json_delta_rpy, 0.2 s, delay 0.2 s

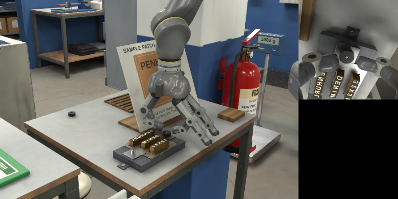R 464 -65 43, -1 0 -100, -93 35 1, 26, tips 0 -26 158, 30 125 157, 0 23 160, -30 125 157. Base. Camera 418 760 446, 11 -93 -35, -99 -12 1

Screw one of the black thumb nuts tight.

{"arm": {"position": {"x": 0.6, "y": 0.3, "z": -1.3}}}
